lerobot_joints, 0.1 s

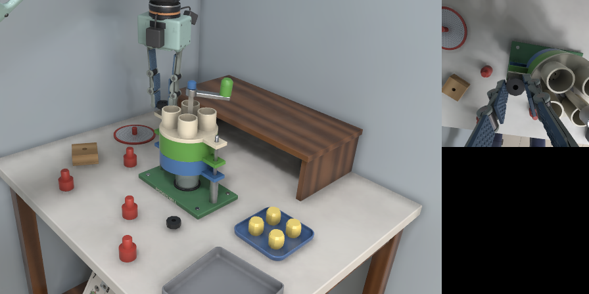R joints 20 45 49 82 -35 69 -172, 580 104 191, -1 0 -100, 43 -90 0, 28. Torso joints 328. Base. Camera -9 -680 607, 62 63 -48, 73 -68 6
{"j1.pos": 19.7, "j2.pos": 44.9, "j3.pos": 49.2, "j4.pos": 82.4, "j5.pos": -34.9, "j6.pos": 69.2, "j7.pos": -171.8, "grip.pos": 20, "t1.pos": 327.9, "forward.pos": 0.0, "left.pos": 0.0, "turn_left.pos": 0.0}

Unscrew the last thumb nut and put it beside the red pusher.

{"j1.pos": 18.1, "j2.pos": 43.9, "j3.pos": 48.0, "j4.pos": 80.4, "j5.pos": -33.1, "j6.pos": 70.9, "j7.pos": -165.7, "grip.pos": 11, "t1.pos": 327.9, "forward.pos": 0.0, "left.pos": -0.2, "turn_left.pos": 0.0}
